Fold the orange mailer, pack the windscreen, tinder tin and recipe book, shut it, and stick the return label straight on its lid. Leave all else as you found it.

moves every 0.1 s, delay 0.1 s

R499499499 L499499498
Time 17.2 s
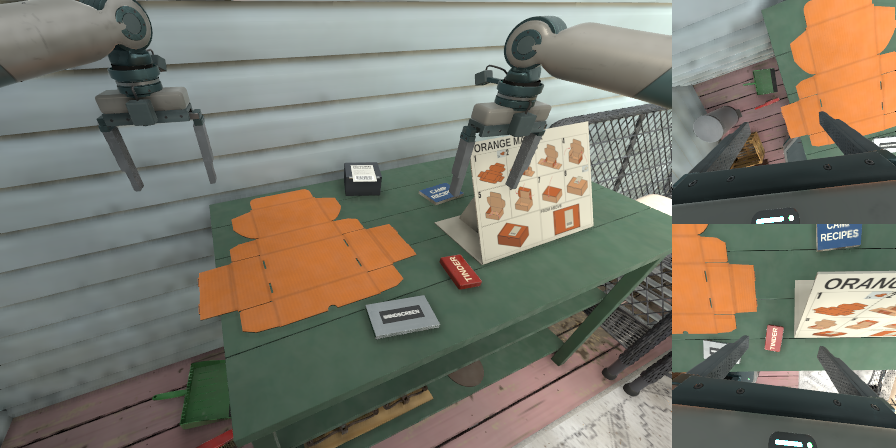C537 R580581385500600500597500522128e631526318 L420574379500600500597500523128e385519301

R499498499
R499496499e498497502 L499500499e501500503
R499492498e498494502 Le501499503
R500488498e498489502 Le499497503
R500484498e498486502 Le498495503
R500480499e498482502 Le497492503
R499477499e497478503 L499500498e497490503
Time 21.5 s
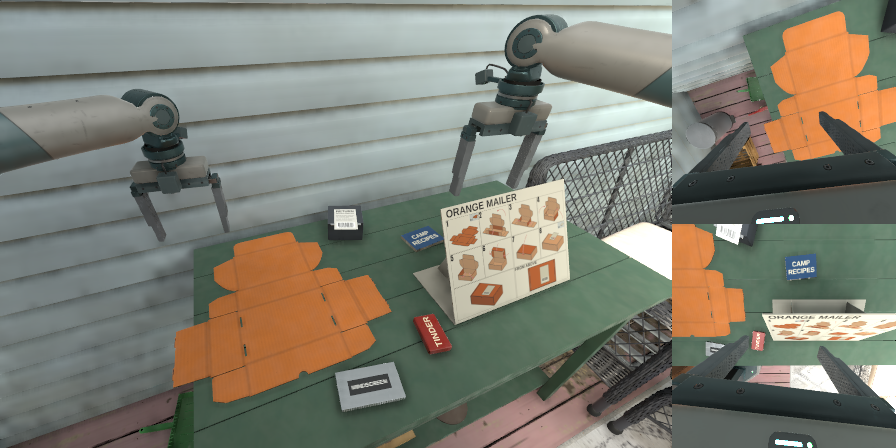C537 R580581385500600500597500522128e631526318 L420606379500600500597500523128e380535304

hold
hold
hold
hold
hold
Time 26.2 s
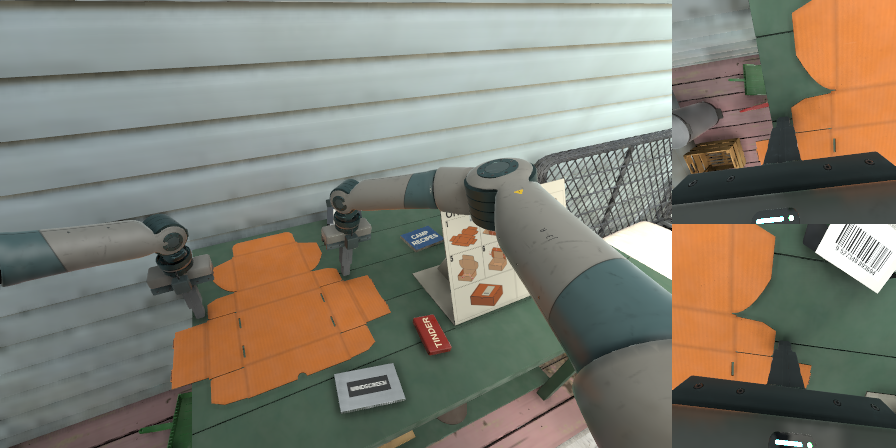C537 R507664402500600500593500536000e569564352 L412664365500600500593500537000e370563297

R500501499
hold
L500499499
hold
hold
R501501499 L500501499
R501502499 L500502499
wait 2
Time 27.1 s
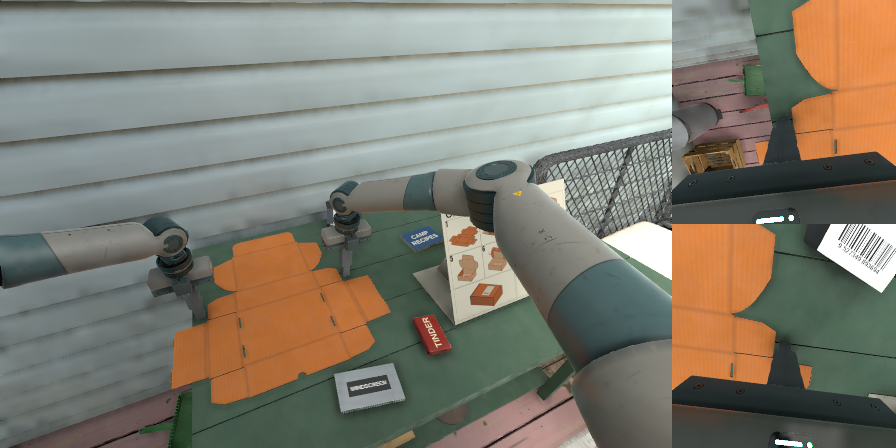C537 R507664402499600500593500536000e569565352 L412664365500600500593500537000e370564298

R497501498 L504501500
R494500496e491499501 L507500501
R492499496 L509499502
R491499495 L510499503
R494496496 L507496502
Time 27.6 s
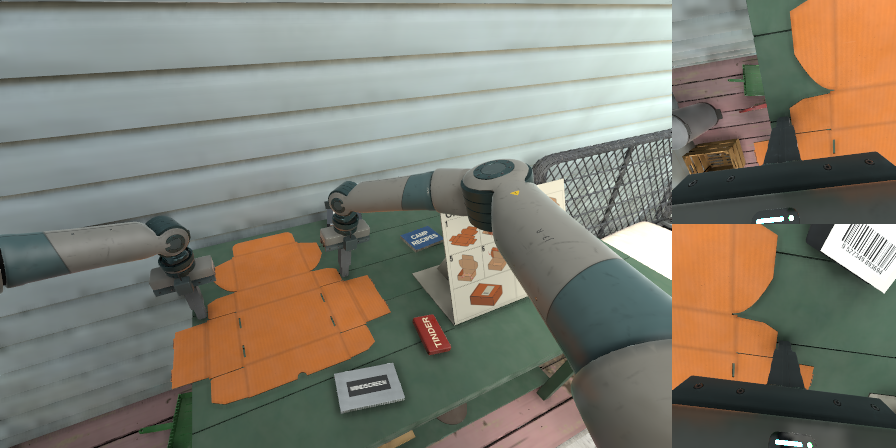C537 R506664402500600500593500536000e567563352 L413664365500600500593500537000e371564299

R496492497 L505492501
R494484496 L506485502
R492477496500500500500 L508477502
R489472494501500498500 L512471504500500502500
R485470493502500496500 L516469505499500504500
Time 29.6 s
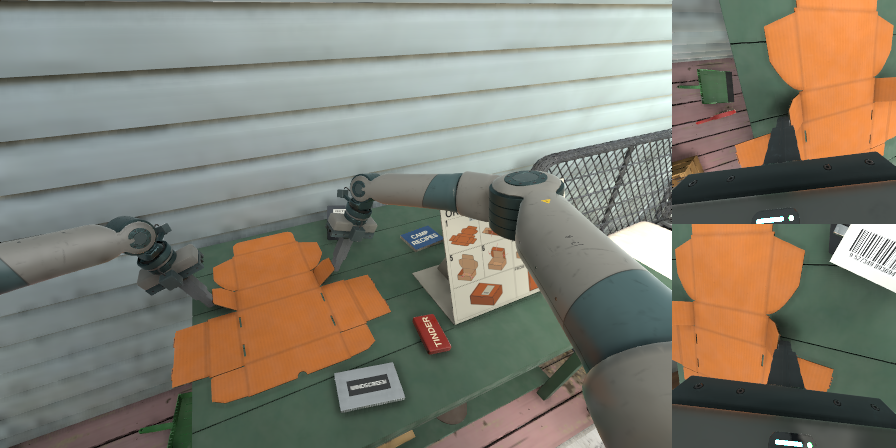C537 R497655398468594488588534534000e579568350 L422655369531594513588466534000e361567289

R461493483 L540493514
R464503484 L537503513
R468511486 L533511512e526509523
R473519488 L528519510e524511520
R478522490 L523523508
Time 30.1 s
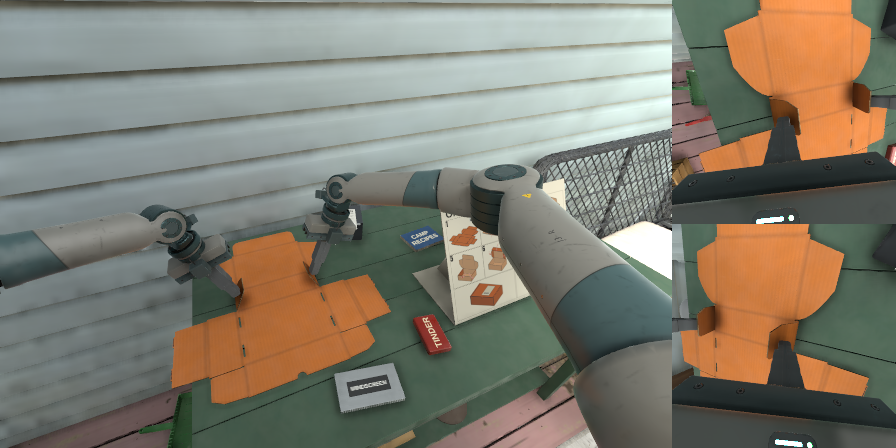C537 R482654392468594488587534534000e569567351 L437654375532594512587466534000e371568298

R484521493 L517521505
R490518495 L511518503
L507511501
L503505500
R503494499 L498494498
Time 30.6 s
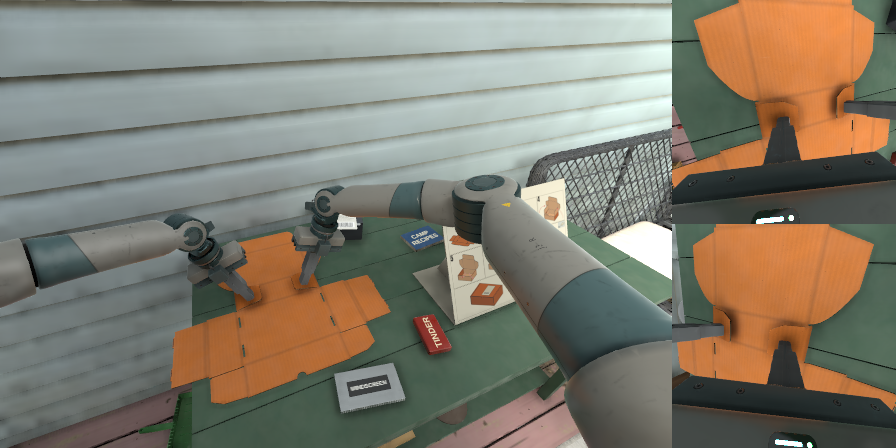C537 R477661390468594487587534534000e565571351 L443661377532594513587466534000e375571301

R508484501 L493484496
R517474505e511484501 L483474492
R529470510500500499500 L472470487500500501500
R546473515502500496500 L456473479498500504500
R563480518503501491500 L442480470496500509500e471479474
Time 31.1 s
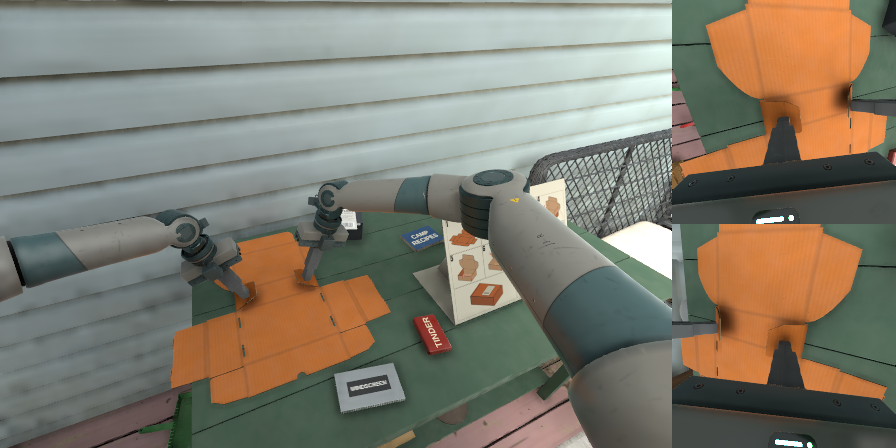C537 R482655392468594488587534535000e571566351 L438655375532594513588466534000e369567297

R576488511505500488500 L437489457495500512500e471478473
R583494501506500485500 L439494445494500514500
R585499487506500485500 L447499434494500515500
R584502477506500485500e550479487 L454502427494500515500e479490476
R583506471505500485500e549480484 L459506423494500516500e473488466
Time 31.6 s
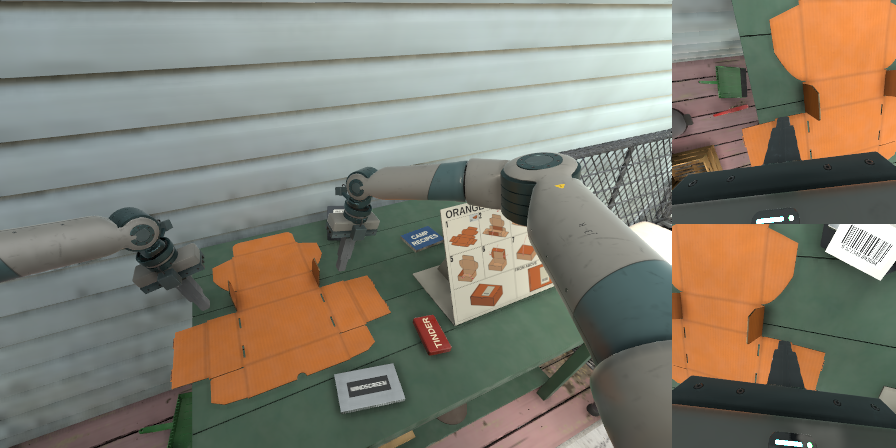C537 R510652394483598494592518536000e589558348 L416652357517598507591482536000e357559283

R578509471505500485500 L462510425494500515500e476492466
R561517476504500488500 L471517440495500511500e484499477
R541521483 L481521459496500507500
R521518490 L490519478497500504500
hold
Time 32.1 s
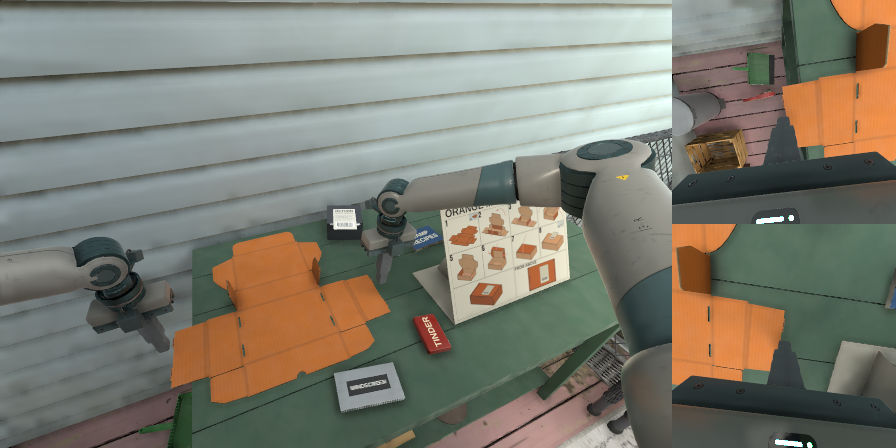C537 R534656386498600501593501536000e601554344 L404656335502600501593498537000e350558275

R504505498
R501501498500500499500
R501499498
hold
R500500499 L500501499
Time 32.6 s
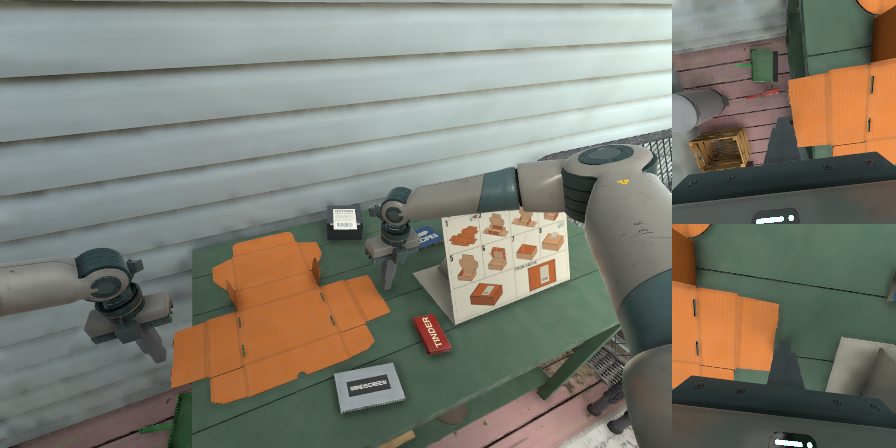C537 R535659385500600500593500536000e601554344 L403659333500600500593500537000e350559274

R500507500 L500507500
R500515499 L499515500500501501500
R499517499 L499517500
R499515498 L500515500
R496509498 L503509501
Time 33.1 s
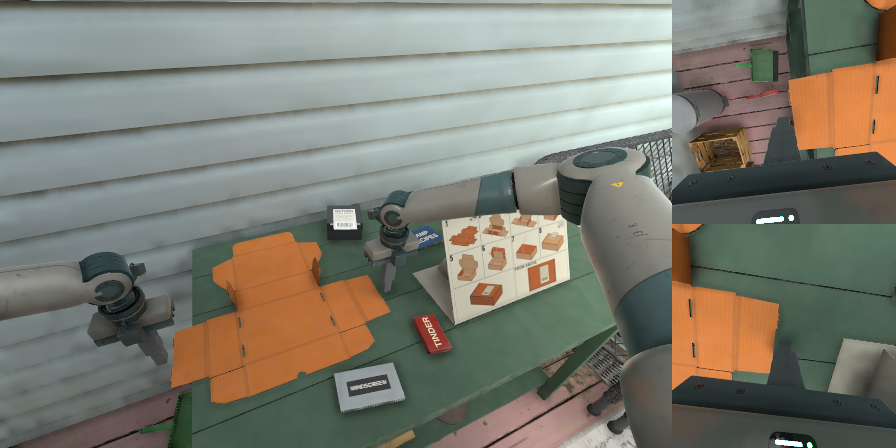C537 R535663385500600500593500536000e600557344 L403663333500600500593500536000e351561275

R494504497500500500500 L506504501
R493500496 L508501502
R492499496 L508499502
R494495497 L507495502
R496491497 L505490501
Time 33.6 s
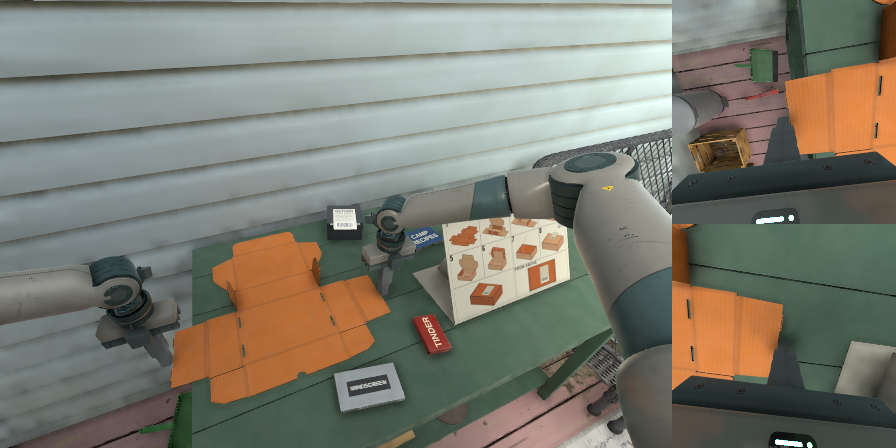C537 R533664384500600500593500536000e598558345 L405665334499600500593501536000e352562277

R496484497 L506483500
R495479495500500500500 L507478500
R492475493501500497500 L511475499499500502500e506486510
R490474490503500493500e491489503 L514474499498500506500e514483520
R487475487505500487500e469477510 L517475498495500513500e526480535
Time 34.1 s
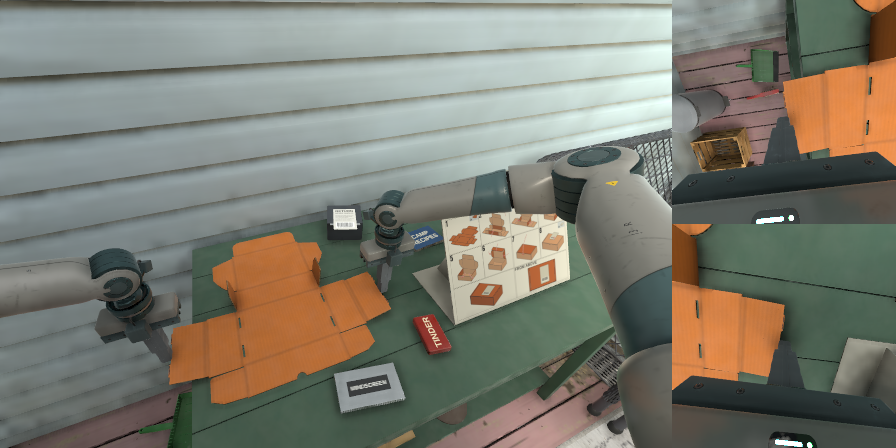C537 R532658383503600501593497536000e598554345 L406658334497600499593503536000e353558279

R485476485507500482500 L520476499493500518500e538480547
R483478484508500479500 L523477499492500521500
R481479484508500477500 L524479500491500523500
R480483485508500477500 L525483502491500524500
R481486486508499478500 L523486502491500522500
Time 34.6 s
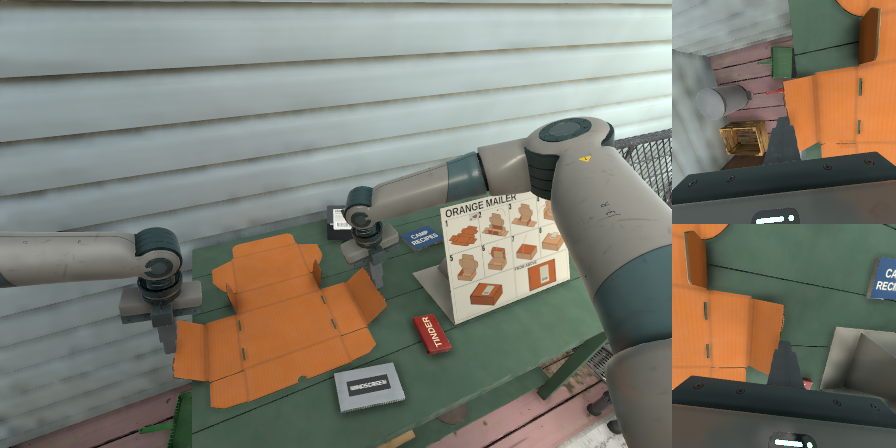C537 R528649379528595510589470534000e578544350 L412649334473596490589529535000e370550298

R493492492504499488500 L511492499495500512500
R508498496500499501500 L497498492500500499500
R522503490495500514500e553501491 L490503478505500486500
R529503479492500522500e578502484 L492504465508500479500
R528502463491500524500 L504502454509500477500
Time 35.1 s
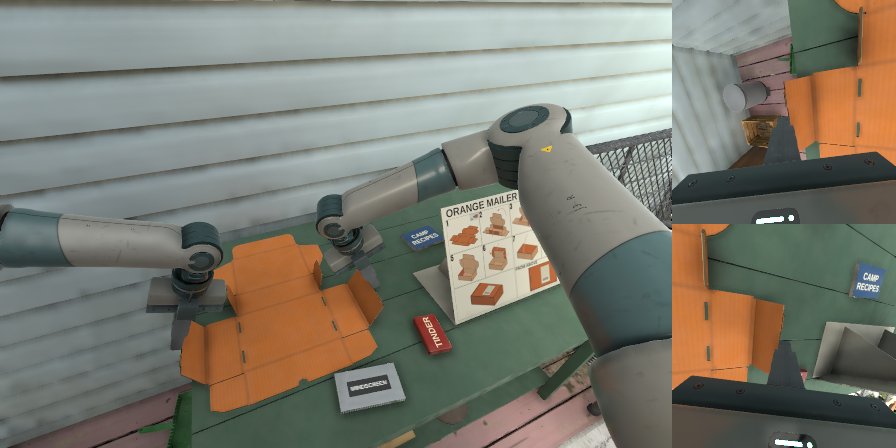C537 R528647376534593513587463533000e581543349 L414647331466593487587537534000e369550296

R522501451491500523500 L516501449509500478500e450508446
R516503444492500521500 L527503448508500479500e460510453
R509507443492500518500 L532507451507500481500
R496516449494500514500 L537516464505500485500
R484525458495500510500 L539525479503500489500
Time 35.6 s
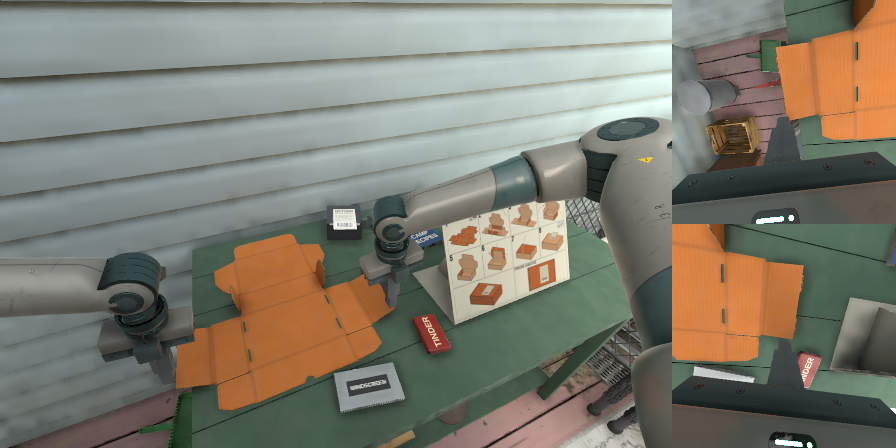C537 R535649359507600503593492536000e607547341 L421649314492600498593508536000e353554280

R477528471 L536528493
R478525482 L528525501
R485516490 L518516503
L510508501501500499500
R497502496
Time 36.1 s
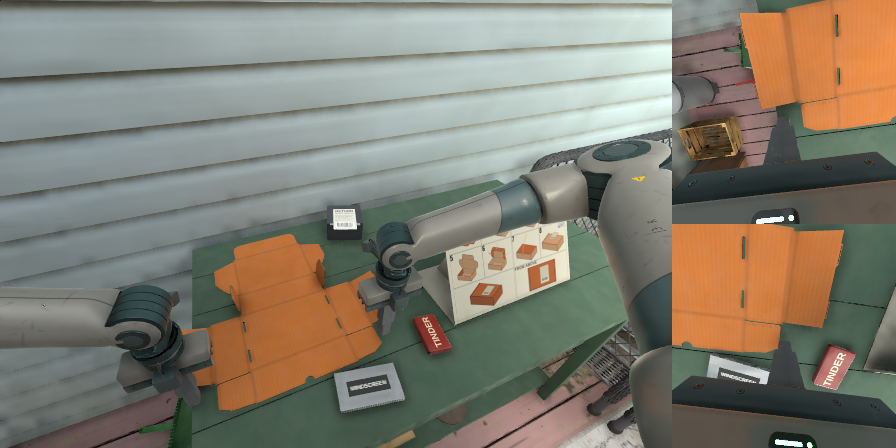C537 R528658349501600500593499536000e604553342 L432658311499600499593501536000e358562285

hold
hold
hold
hold
hold
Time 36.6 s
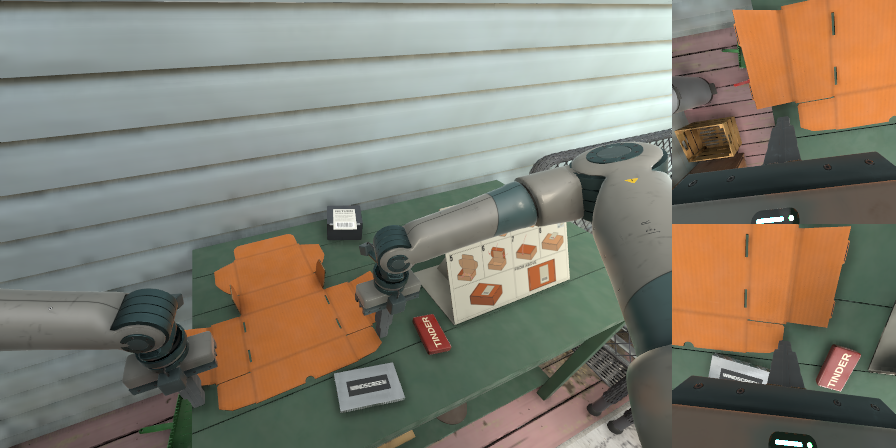C537 R528659349501600500593500536000e603553343 L432659312500600500593500536000e357562285

R505508506500499501500 L506507502500498500500
R509515512501498501500e502507499 L511514504500497500500
R509518513 L512517504
R506515508 L509515503
R500509502500499500500 L507509502500499500500
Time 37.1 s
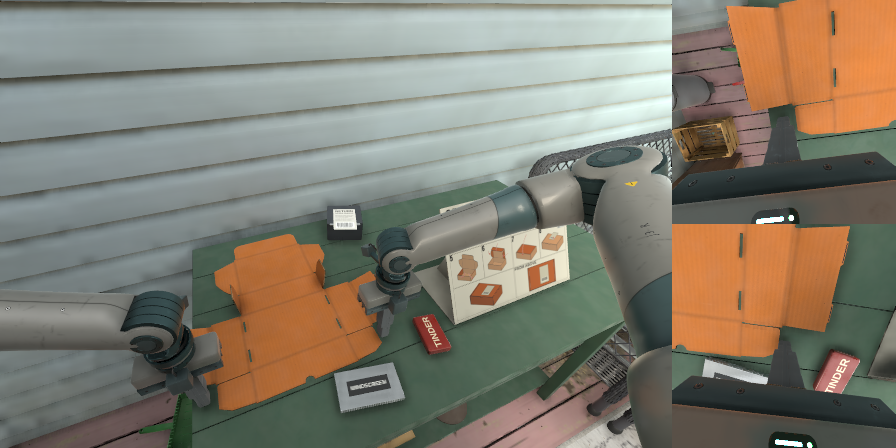C537 R530663352500600500593500538000e604555342 L435663313500600500592500538000e360565288

R495504497 L507504502
R492501496 L508501502
R492499496 L508499502e508498509
R494497497 L506497502
R496492498 L505492501
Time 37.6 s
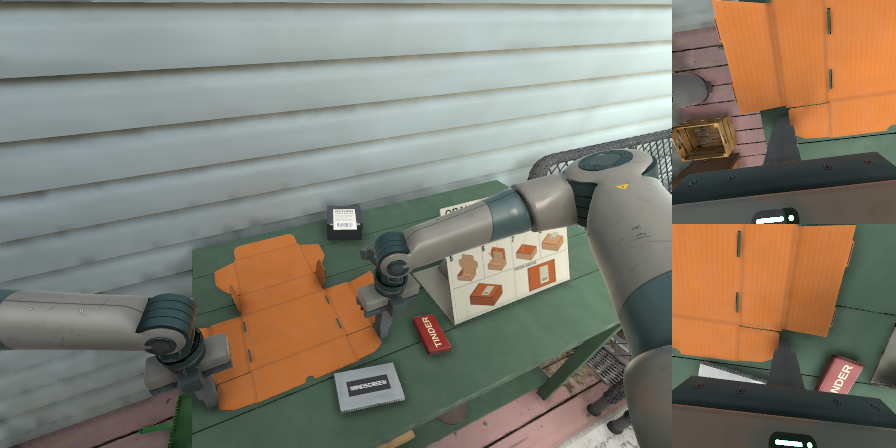C537 R528664352500600500592500538000e602556343 L437664314500600500592501539000e362566291

R494485497 L506485502
R492477496 L508478502
R488472494501500499500 L511472504499500501500
R485470493502500496500 L515470505498500504500
R482472491504500492500e467478512 L519471507497500508500
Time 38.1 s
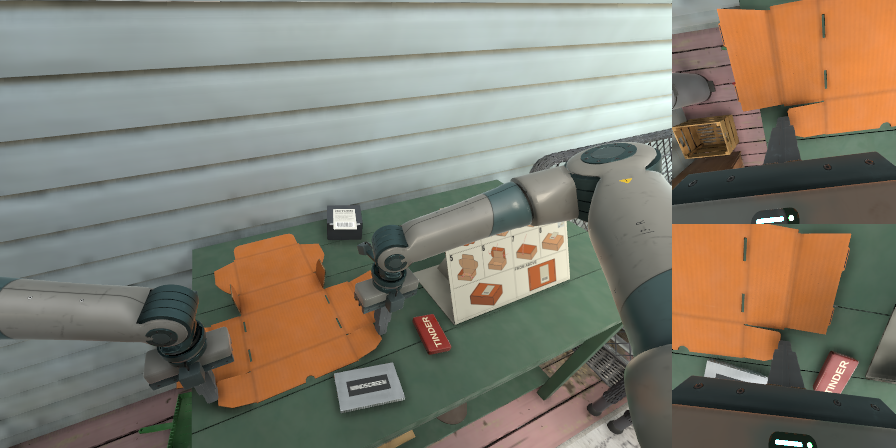C537 R527658351502600501592497538000e600552344 L439658314498600499592503539000e365561293

R482476492504500491500e461479513 L519476507496501509500
R494489496501500498500e487490504 L506488502499501503500
R509503503497500507500 L491503496503501493500
R518522506493500517500 L481522492508500484500
R519533507491500523500 L480533490510500478500
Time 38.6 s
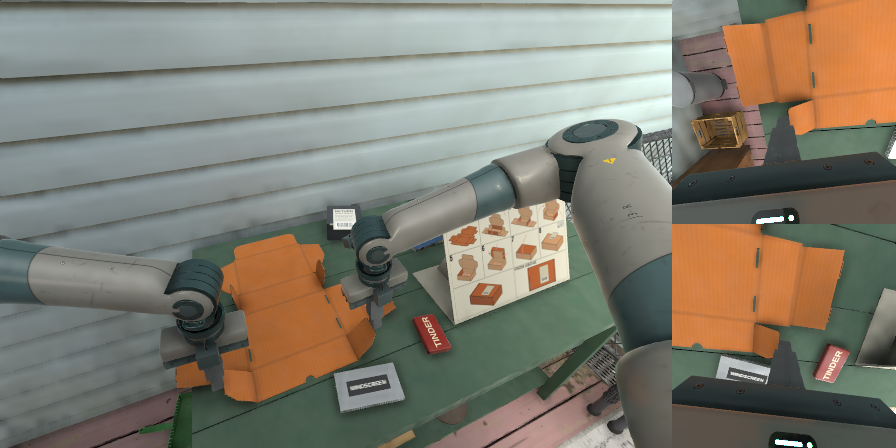C537 R525653350507600502592493538000e599549344 L441653315493600496592508538000e366559294

R510532502491500524500 L490532494511500476500
R499524498491500524500 L501524498510500476500
R490506495492500522500 L510506504510500478500e472518456
R485490494493500520500 L515490506509500481500e478506466
R478478491495500514500 L522478509507500486500e491496487
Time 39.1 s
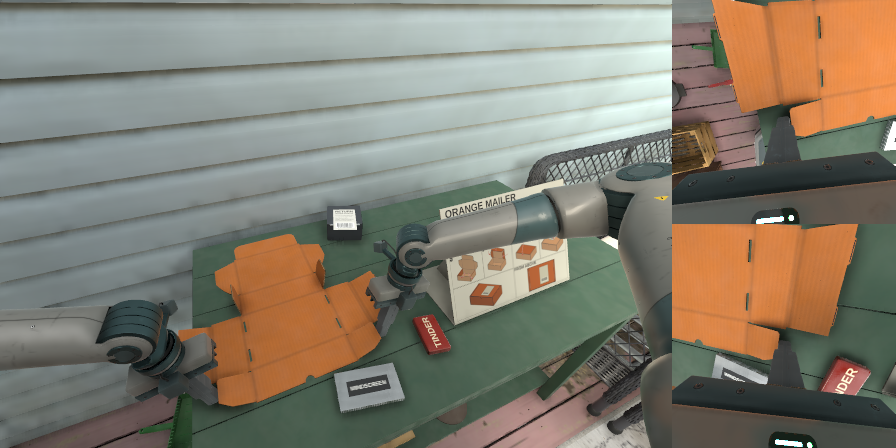C537 R527662351478597490590524537000e617560335 L439662314522597509590477537000e350568274

R470472488497500509500 L531472512e505494509
R462475484 L539474515e517494528
R459481483 L542481517e526497539
R459487482 L541487517e528498540
R461493482e468496518 L539494515e529501538
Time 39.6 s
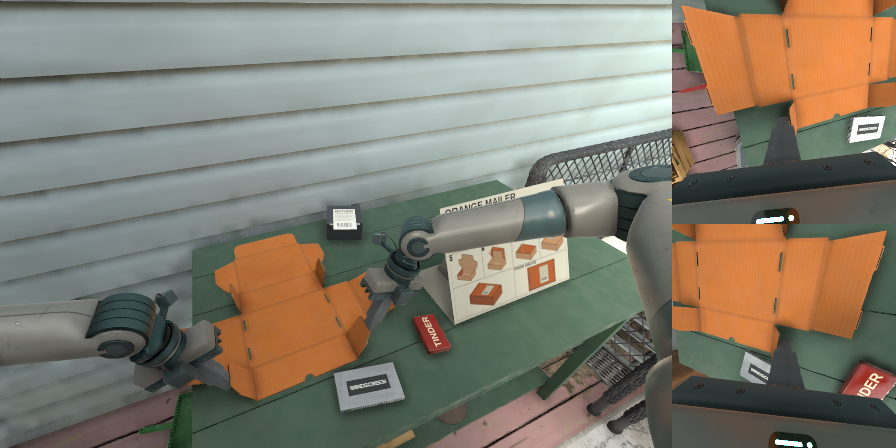C537 R517654347468594487587534536000e615558337 L449654319531594513587466536000e353566278

R464503483e468501518 L536503513
R468511485 L533511512
R473519488 L528519510
R477522490 L523523508
R484522492 L516522506
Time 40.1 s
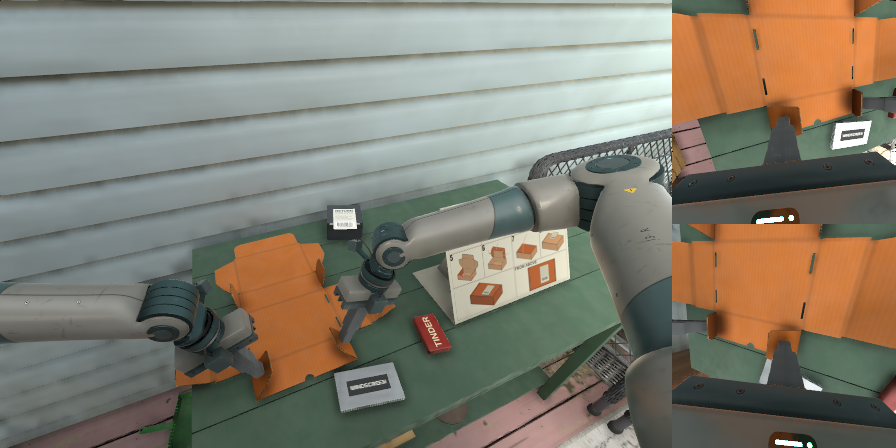C537 R504655342468594487587534536000e603558343 L462655324531594513587466536000e363568291

R490518494 L510518503
R494512496 L506512501
R498505497 L502505500
R502494499 L498494498
R507484502 L493484496
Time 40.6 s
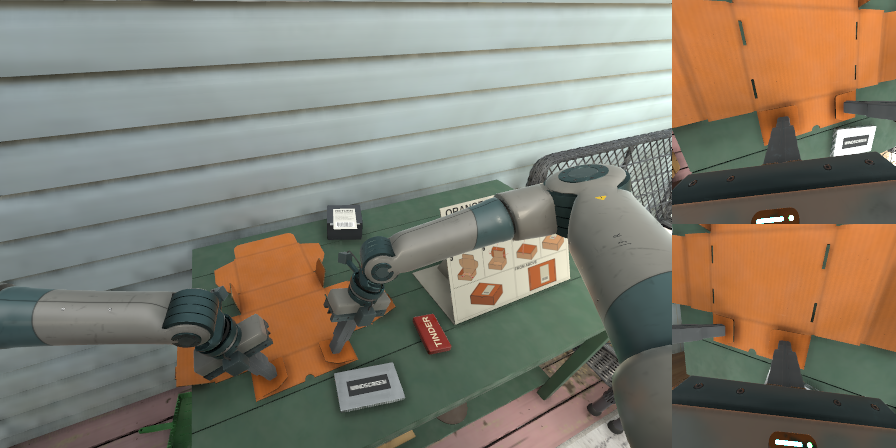C537 R500661340468594487587535536000e599563345 L466661326531594513587466536000e367574294

R517475506 L484475492
R528469511501500499500e526478488 L475470488e478475480
R547469518503500495500e532472484 L469474486499500502500
R560467525505501490522 L466481485498500504500
R556458528505507486500 L466487484497500506500
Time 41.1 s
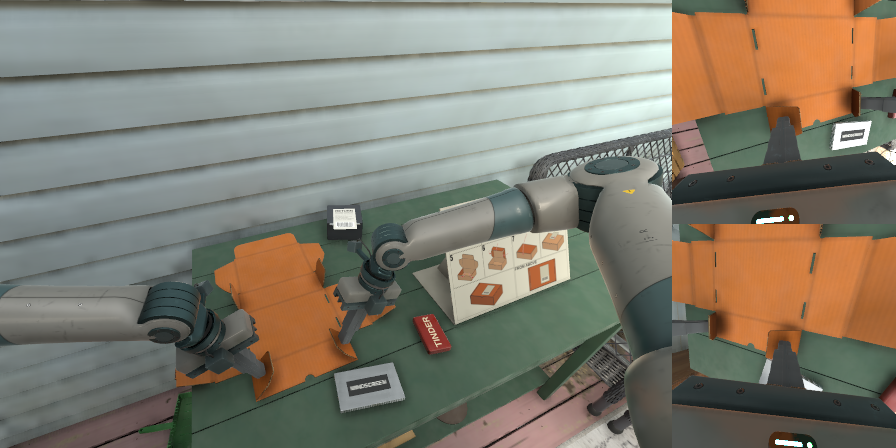C537 R509652344470595488587532536000e609555340 L459653323531594513587467536000e360566287

R540448527505516486526 L467488485496500508510
R514451524504531490500 L470484484496500510509
R493461520503545495511e488473503 L474479484495500511517
R480476518503555500500e483481507 L482474486495500512500
R474485517503560504512e478489510 L492472488495500513527
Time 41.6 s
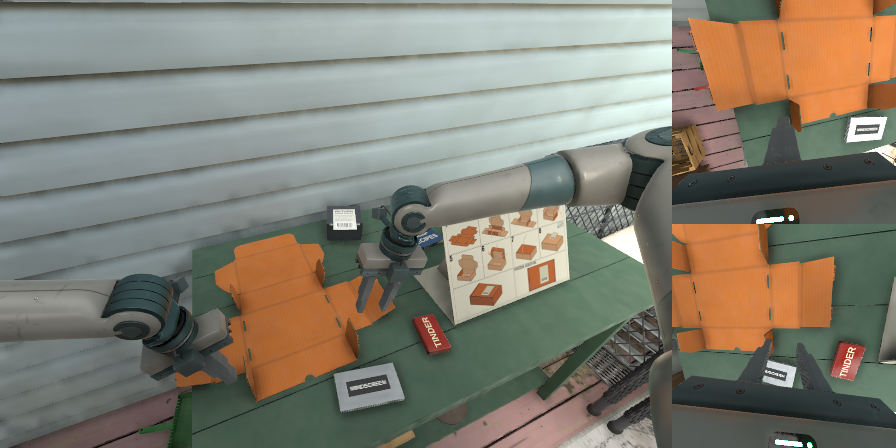C537 R519637353481598501598519508046e610543338 L447647317520598509590478538000e357559284

R472490517503561506500e476495512 L506476492496500514500
R472491517503562508511e471500514 L517484496498500514512
R472492516503562508500e466502516 L525493500499500513500
R473492515503560508505e464501516 L528501503501500511500
R477494513503552507500 L526504504501500508500
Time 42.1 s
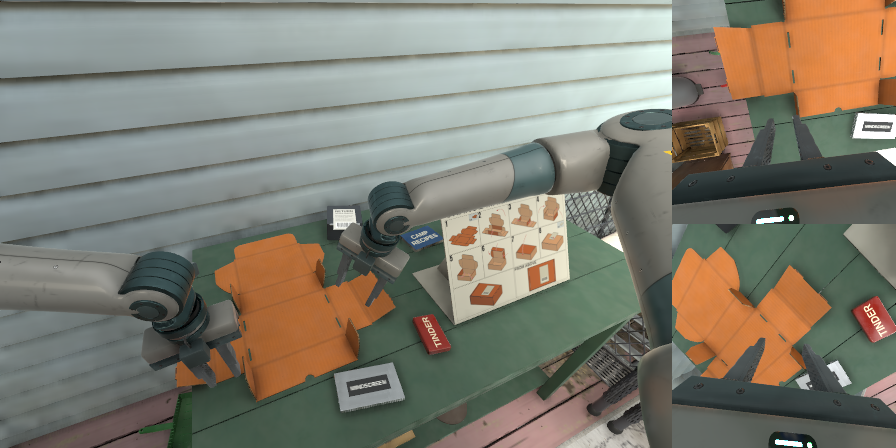C537 R509633360482597519573526437074e600542343 L450641315503600505592495538034e370551298

R482494510503541506500 L521505503502499505500
R488496506502527504500 L513503501
L508501500501500501503
hold
hold
